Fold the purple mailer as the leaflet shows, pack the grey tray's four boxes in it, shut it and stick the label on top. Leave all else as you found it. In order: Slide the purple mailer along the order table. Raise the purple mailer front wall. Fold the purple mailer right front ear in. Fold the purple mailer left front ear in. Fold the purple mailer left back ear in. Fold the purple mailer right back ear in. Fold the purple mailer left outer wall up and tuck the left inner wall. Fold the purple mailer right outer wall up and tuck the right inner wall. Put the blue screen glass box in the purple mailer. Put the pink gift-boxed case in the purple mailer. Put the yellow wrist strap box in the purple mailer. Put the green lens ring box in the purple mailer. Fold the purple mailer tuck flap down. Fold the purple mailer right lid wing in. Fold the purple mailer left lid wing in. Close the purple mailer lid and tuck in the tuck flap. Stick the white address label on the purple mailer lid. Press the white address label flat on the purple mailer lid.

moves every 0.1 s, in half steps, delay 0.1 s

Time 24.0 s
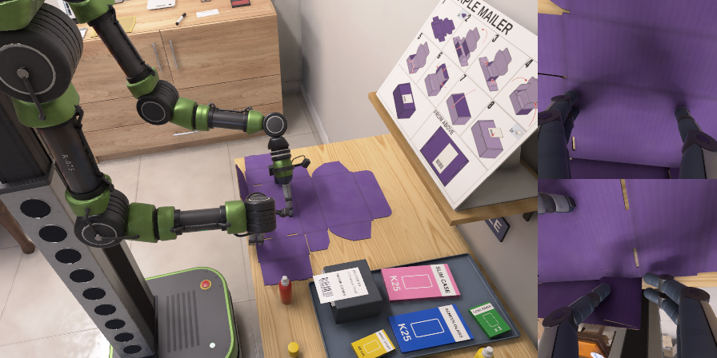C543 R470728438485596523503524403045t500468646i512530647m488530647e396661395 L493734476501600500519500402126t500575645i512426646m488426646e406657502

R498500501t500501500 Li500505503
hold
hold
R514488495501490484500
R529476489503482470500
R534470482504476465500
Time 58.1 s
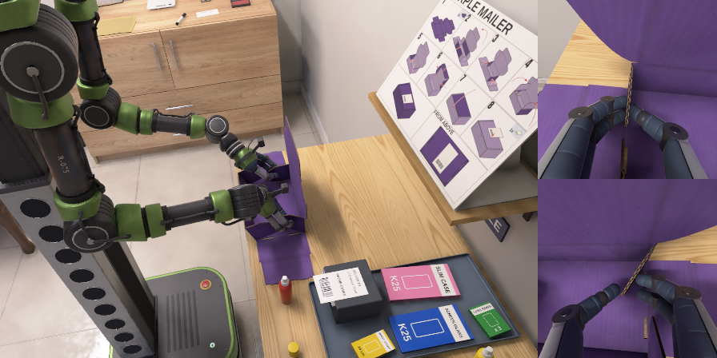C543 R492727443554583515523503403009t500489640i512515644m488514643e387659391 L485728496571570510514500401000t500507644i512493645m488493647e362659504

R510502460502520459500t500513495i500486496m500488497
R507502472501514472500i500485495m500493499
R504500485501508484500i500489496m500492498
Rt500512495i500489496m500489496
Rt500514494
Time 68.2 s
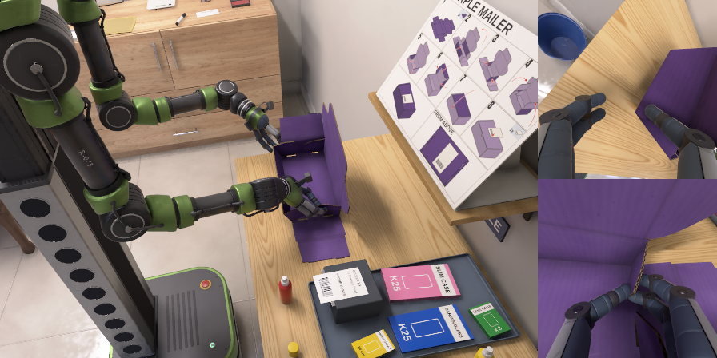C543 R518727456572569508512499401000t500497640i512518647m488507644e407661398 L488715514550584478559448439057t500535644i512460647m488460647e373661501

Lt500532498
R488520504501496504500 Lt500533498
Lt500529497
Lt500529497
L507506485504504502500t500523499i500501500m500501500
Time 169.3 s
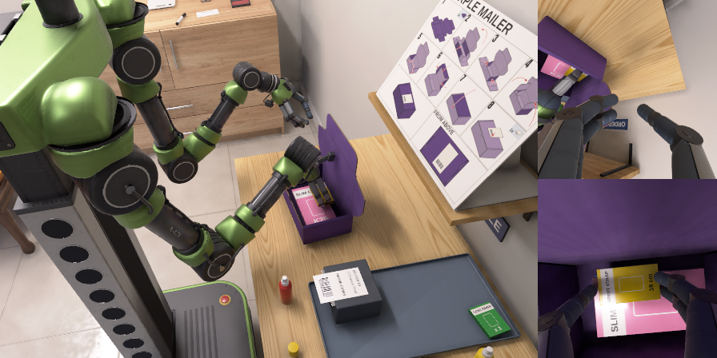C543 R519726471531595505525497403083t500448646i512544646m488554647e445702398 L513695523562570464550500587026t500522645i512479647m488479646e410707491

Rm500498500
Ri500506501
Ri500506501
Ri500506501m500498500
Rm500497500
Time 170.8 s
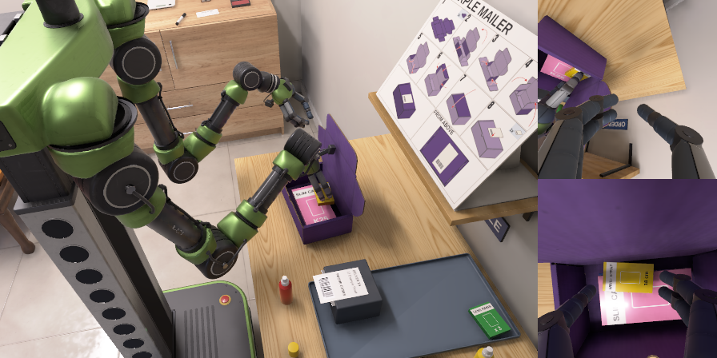C543 R519716471530595505525498403086t500448646i512552647m488550646e448701400 L513695523562570464550500587026t500522645i512479647m488479646e410707491

R492420439506522501500t500511500i500488500m500488500
R500432396508536501500t500511500i500488500
R512448367508544501500t500504500i500495500m500495500
R521464356508544501500m500499500
R531478353508544501500t500504499i500497500m500496500
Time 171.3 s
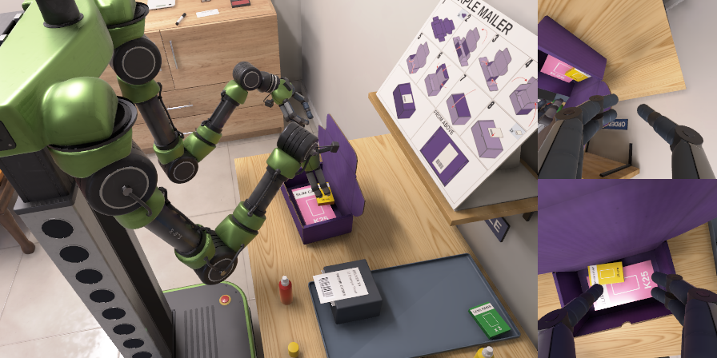C543 R520702451531595504502504400066t500458646i512541647m488540646e446702393 L513695523562570464550500587026t500522645i512479647m488479646e410707491

R537488354508542501500t500501500i500499500m500499500
R545494355507542502500t500505500i500496500m500497500
R553498359506542501500t500501500i500499500m500501500
R561504363506542501500
R570510369507540500500m500501500
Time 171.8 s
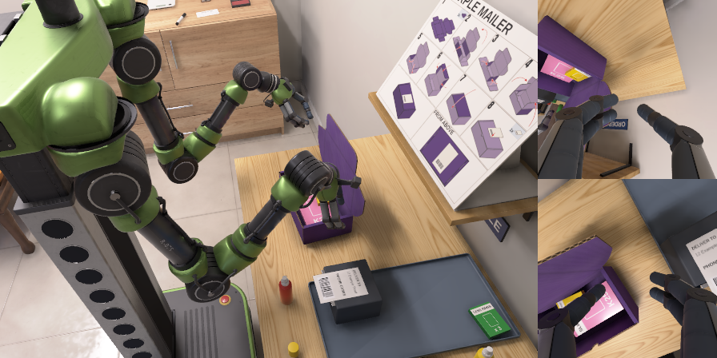C543 R530700420530595500470510405060t500461645i512538647m488538646e444704384 L513695523562570464550500587026t500522645i512479647m488479646e410707491

R580516376507540500500
R592522385506540498500
R602528395504540499500
R610532404504538499500
R614538411504538499500
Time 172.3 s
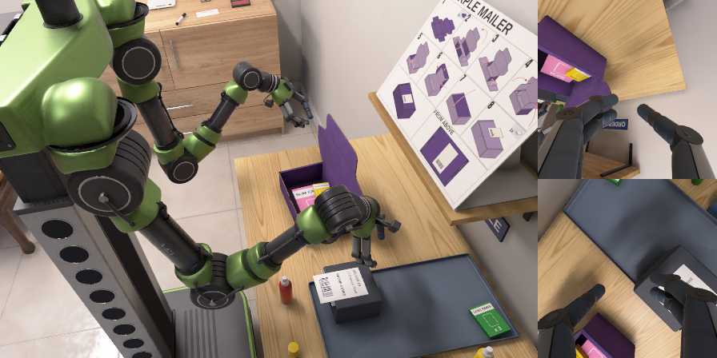C543 R550706395529596497444514419061t500461645i512538647m488538646e452702379 L513695523562570464550500587026t500522645i512479647m488479646e410707491

R618544418502538499500
R619548425500538500500
R622552433497538500500
R625556440494540499500
R626556449490542500500
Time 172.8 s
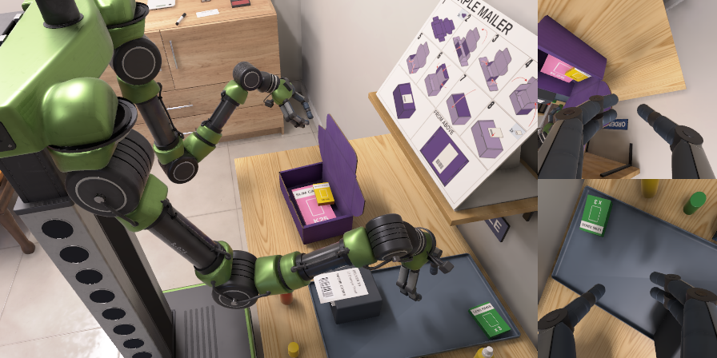C543 R577717378526596489422514438061t500461645i512538647m488538646e468695376 L513695523562570464550500587026t500522645i512479647m488479646e410707491

R630554457487542502500
R624544466483540507500
R611530473484536512500
R591514482485528513500
R563504488489520513500
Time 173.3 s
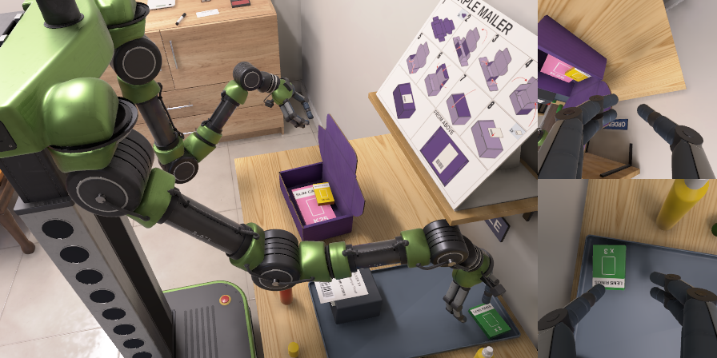C543 R602726369513596473407502463061t500461645i512538647m488538646e492676377 L513695523562570464550500587026t500522645i512479647m488479646e410707491

R536498496493512510500
hold
R504496502498502501500
hold
hold
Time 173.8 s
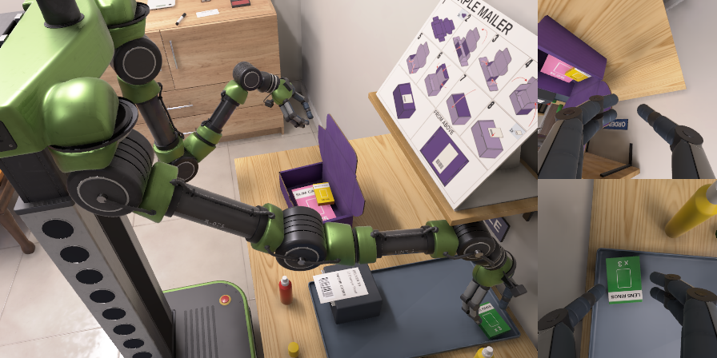C543 R607726369507595470405497468061t500461645i512538647m488538646e500666378 L513695523562570464550500587026t500522645i512479647m488479646e410707491

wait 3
R497498502
hold
hold
R496496501
hold
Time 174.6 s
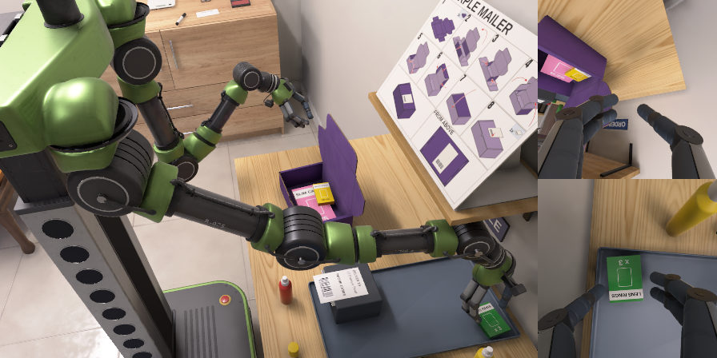C543 R607726369507595470405497468061t500461645i512538647m488538646e500666379 L513695523562570464550500587026t500522645i512479647m488479646e410707491

hold
R500510500500502500500
R502522499500506500500
R502528499
R497528500
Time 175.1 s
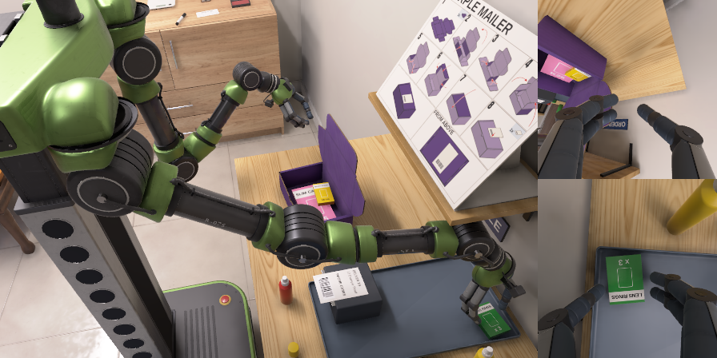C543 R607729369506595470405496470061t500461645i512538647m488538646e501664379 L513695523562570464550500587026t500522645i512479647m488479646e410707491

R493518500
R489510498
hold
hold
R497498500
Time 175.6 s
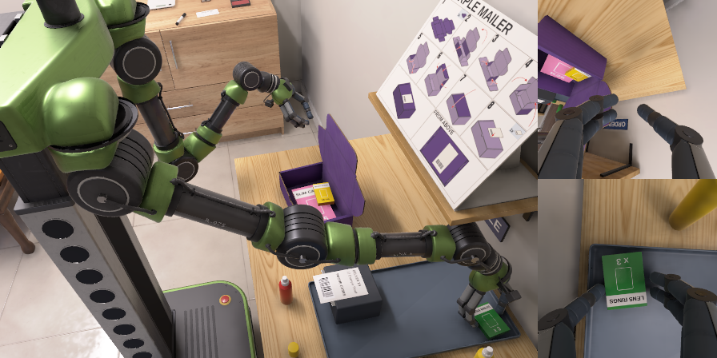C543 R606732369506595470405497470061t500461645i512538647m488538646e500665379 L513695523562570464550500587026t500522645i512479647m488479646e410707491

Rt500504500i500496500m500496500
Rt500505500i500495500m500495500
R497498500t500505500i500495500
Rt500505500i500495500m500495500
Rt500501500i500495500m500500501
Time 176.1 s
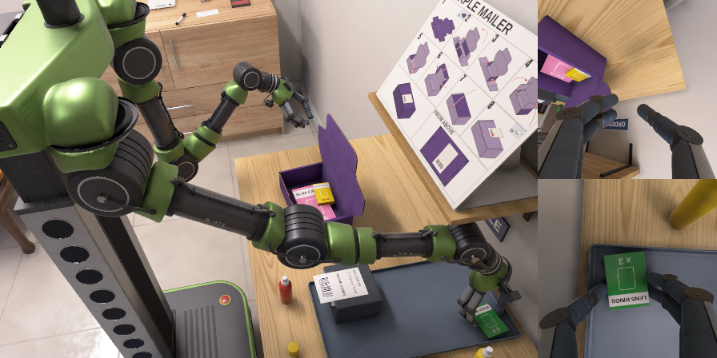C543 R607732369506595470405497470052t500465646i512533647m488535647e501665379 L513695523562570464550500587026t500522645i512479647m488479646e410707491

Rt500499500i500499500
Rt500504499i500498499m500497499
Rt500508499i500496499m500494499
Rt500511498i500493499m500492499
Rm500493499
Rt500510498i500492499m500492499
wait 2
R497490500
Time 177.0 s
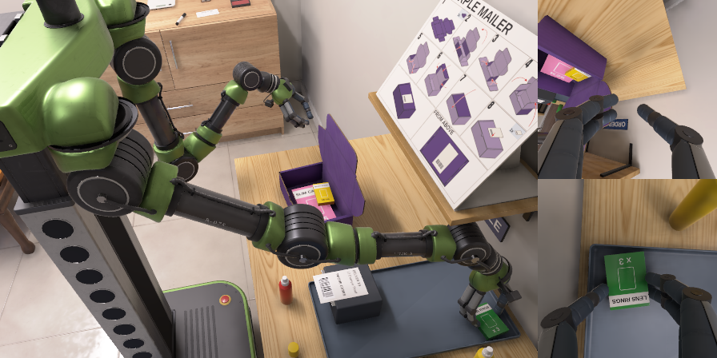C543 R607732369506595470405497470049t500467645i512532647m488534647e501665379 L513695523562570464550500587026t500522645i512479647m488479646e410707491

R497482500
R497474500
R494472499500498497500i500496499m500490498
R477476499501492492500
R454478502503482483500
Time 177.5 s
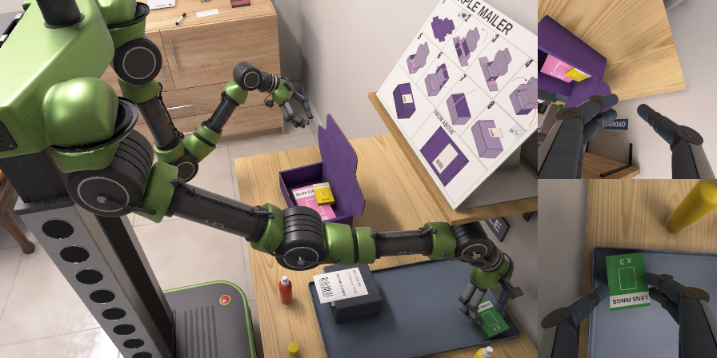C543 R606727369508595470405498469047t500468645i512529646m488535647e498668379 L513695523562570464550500587026t500522645i512479647m488479646e410707491

R424474504506470478500
R400464509511460477500
R382448522515452484500
R370438536518444491500
R367434556516442498500
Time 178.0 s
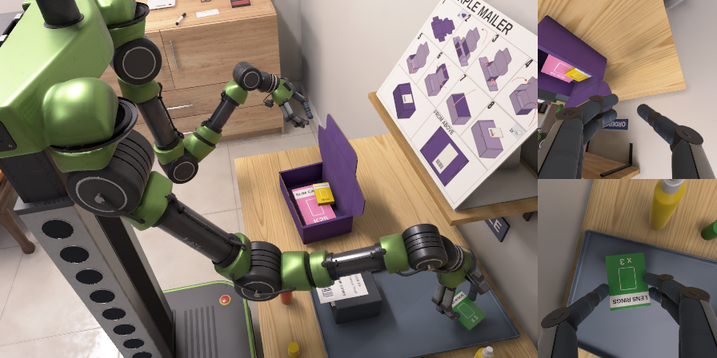C543 R586719372528595484419514443047t500468645i512529646m488535647e472692375 L513695523562570464550500587026t500522645i512479647m488479646e410707491

R367438568510444503500
R372446582502448503500
R373452591500452503500
R373462598497454502500
R373468601494454502500
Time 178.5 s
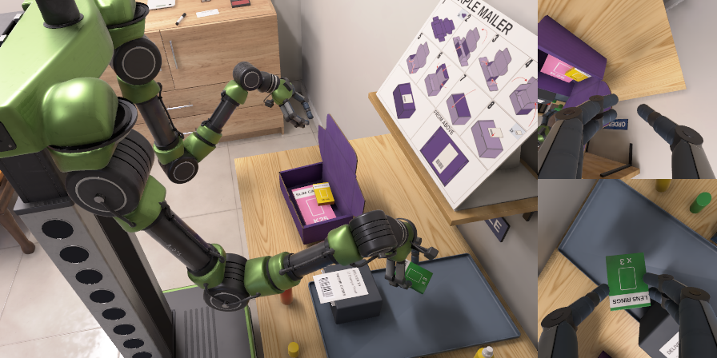C543 R558708390531595498446516417047t500468645i512529646m488535647e456701377 L513695523562570464550500587026t500522645i512479647m488479646e410707491

R375476604492454503500
R379480609492456503500
R383486614491456502500
R387488620491456502500
R398494627490452500500
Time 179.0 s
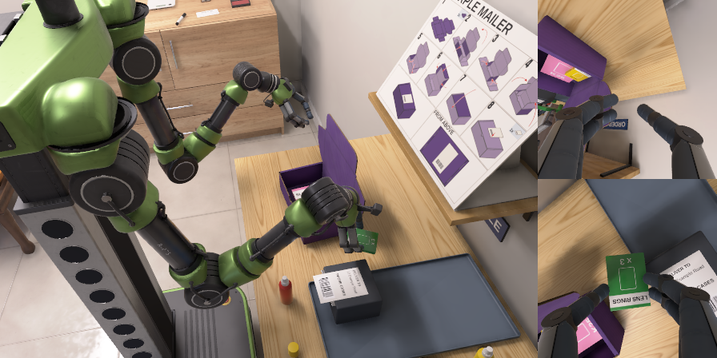C543 R532704414531595501476509403047t500468645i512529646m488535647e443704382 L513695523562570464550500587026t500522645i512479647m488479646e410707491

R408498635490450500500
R420508641488448501500
R434518643487448499500
R455528625489452498500
R472534597492460499500
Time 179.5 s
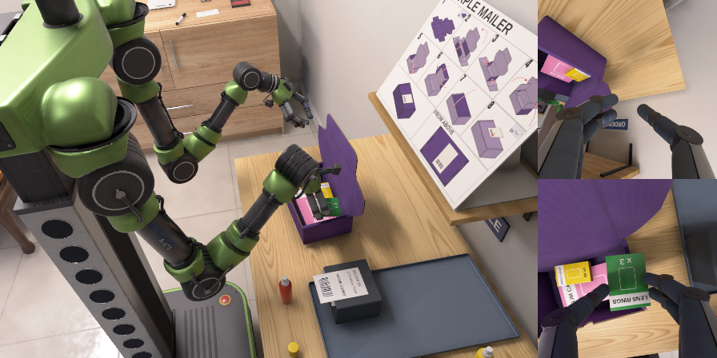C543 R516706443531595504513499401047t500468645i512529646m488535647e441704389 L513695523562570464550500587026t500522645i512479647m488479646e410707491

R485526558494474499500
R495514526
R498504507
hold
hold
hold
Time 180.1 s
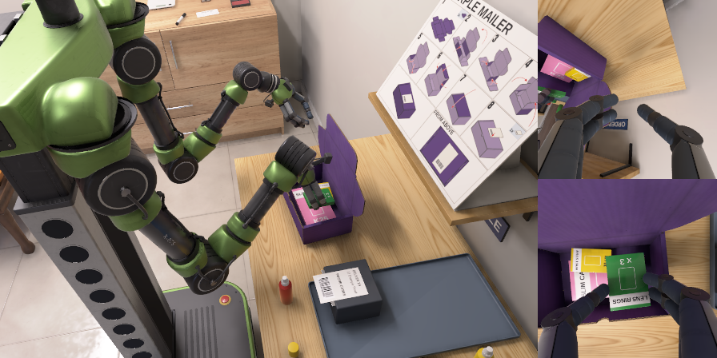C543 R514710451531595505524497403047t500468645i512529646m488535647e442704391 L513695523562570464550500587026t500522645i512479647m488479646e410707491

hold
hold
R499500496
Rt500508499i500498501m500489498
hold
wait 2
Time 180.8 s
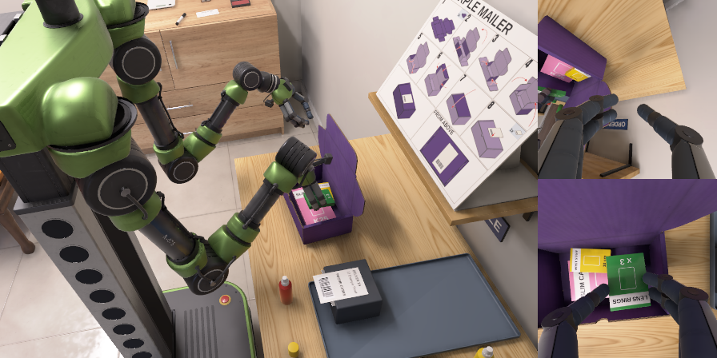C543 R514710450531595505524497403047t500468645i512529647m488535647e442704391 L513695523562570464550500587026t500522645i512479647m488479646e410707491

R497518492
R496538488
R496560488
R498566494
R498562497
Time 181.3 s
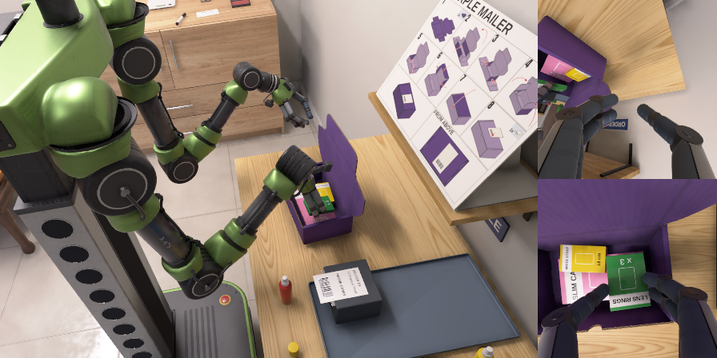C543 R514718449530595505524497403047t500468645i512529647m488535647e437705388 L513695523562570464550500587026t500522645i512479647m488479646e410707491

R499550498
R499536498
R499524498t500506499i500499499m500492498
Rt500502500i500499500m500497500
Rt500499500i500501501m500501500
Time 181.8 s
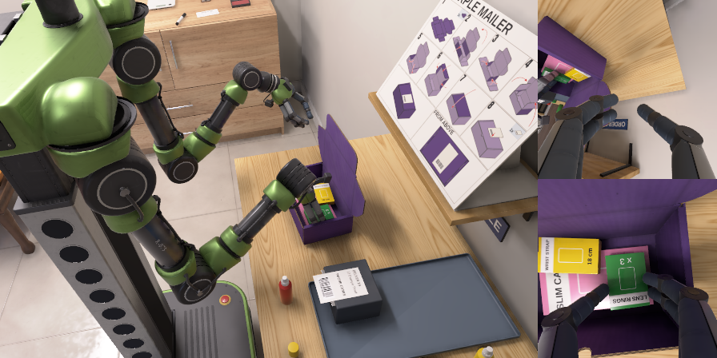C543 R514726449531595504524497403048t500467645i512529646m488535647e434706386 L513695523562570464550500587026t500522645i512479647m488479646e410707491

Rt500498500i500502501m500503500
Rt500497500i500504501m500504500
Rt500497500i500505501m500505500
Rt500497500i500506501
Ri500506501m500505500
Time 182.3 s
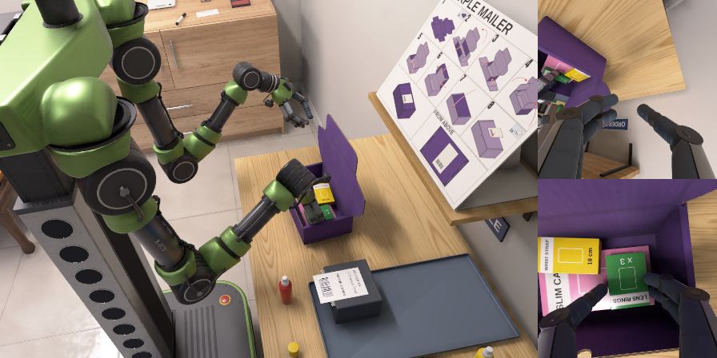C543 R514726449531595504524496403053t500463645i512530646m488537647e434706386 L513695523562570464550500587026t500522645i512479647m488479646e410707491

Rt500499500i500507501m500505499
hold
Ri500506501m500504499
Ri500506502
hold
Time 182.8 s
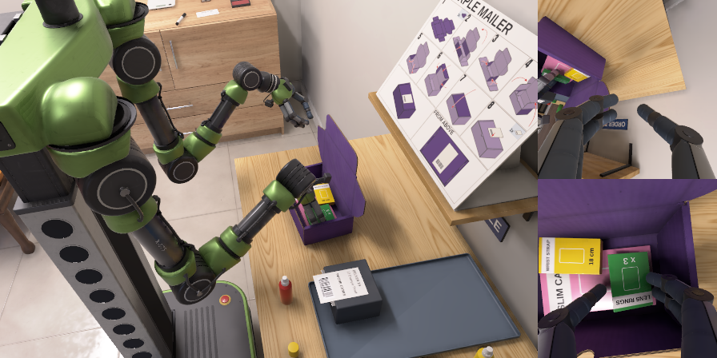C543 R514726449531595504524497403058t500463645i512534646m488541647e434706386 L513695523562570464550500587026t500522645i512479647m488479646e410707491

hold
hold
Rm500501500
hold
hold
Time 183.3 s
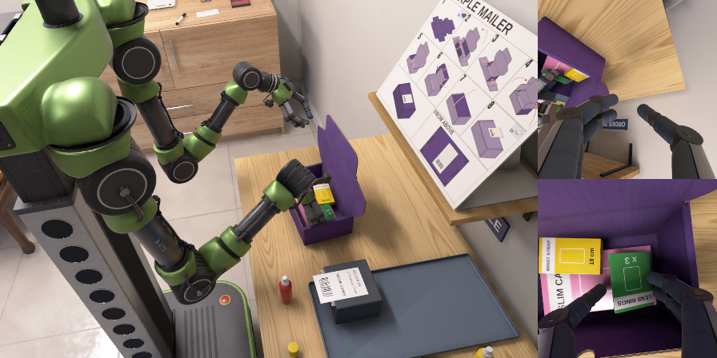C543 R514726449531595504524496403059t500463645i512535647m488542647e434706386 L513695523562570464550500587026t500522645i512479647m488479646e410707491

Rm500499500
hold
R498496497e500492500 L499490498e500492500
R498480497i500503501m500499500e500476500 L499476498e500476500
R499460498e500460500 L499456498e501460502
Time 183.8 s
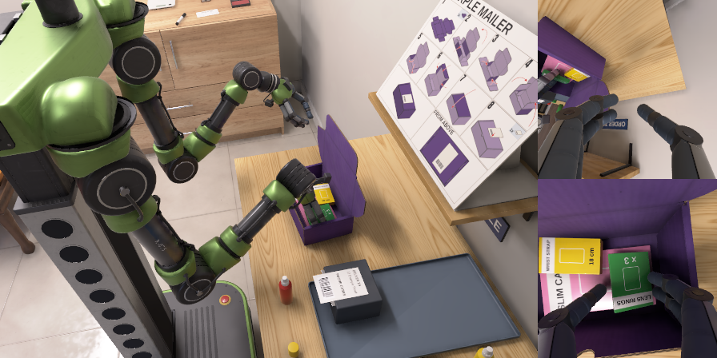C543 R514725449531595504524496403059t500463645i512538648m488541647e434705386 L513693523562570464550500587026t500522645i512479647m488479646e410705491

R499440498i500498500m500499500e504450502 L496440498e505450504
R499436498i500498499e505448504 L496436498e505448504
R499440498i500500499m500497500e504448502 L497442500e504448502
R499446498m500497500e503448500 L499446498e503448500
R499448498i500501499m500497500e501448502 L499448498e501448502
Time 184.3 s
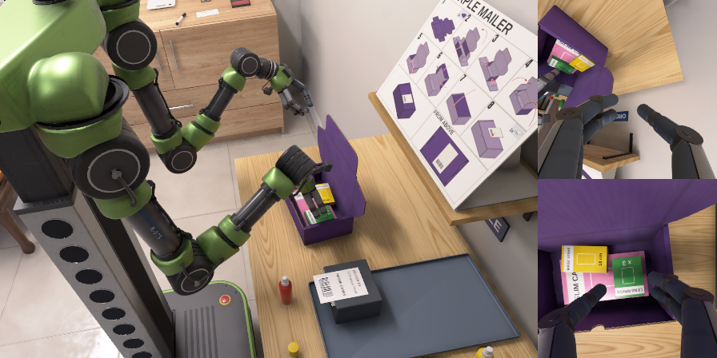C543 R514713449531595505524497403058t500463645i512537647m488539647e435694386 L513681523562570464550500587026t500522645i512479647m488479646e411694491

R499454498e499448498 L499452498e499448498
R497468500e496456498 L499468498e492456496
hold
hold
R499498498
